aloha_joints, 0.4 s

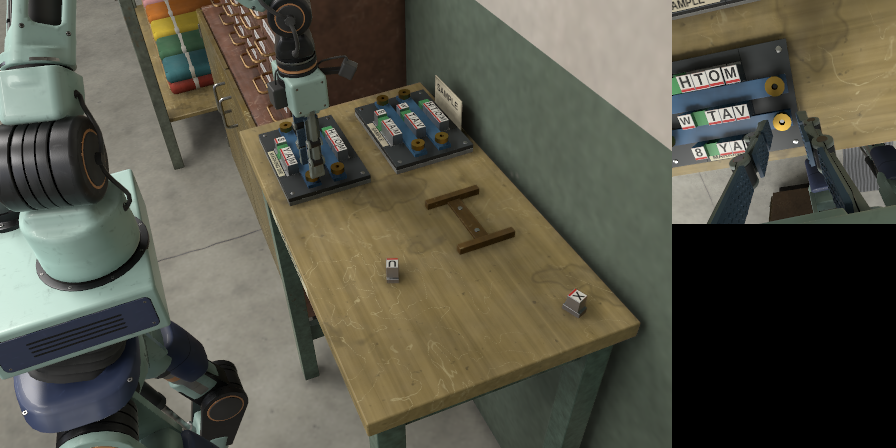R joints -74 41 -56 121 50 46 162, 392 193 934, 0 0 -100, 7 -100 0, 35. Torso joints 409. Base. Camera 182 -706 1622, 19 71 -68, 94 -34 -9
[-1.286, 0.713, -0.980, 2.108, 0.868, 0.794, 2.821, 0.25, 0.409, 0.000, 0.000, 0.000]

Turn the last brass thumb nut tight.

[-1.335, 0.571, -1.155, 2.126, 0.692, 0.891, 2.838, 0.25, 0.409, 0.000, 0.000, 0.000]
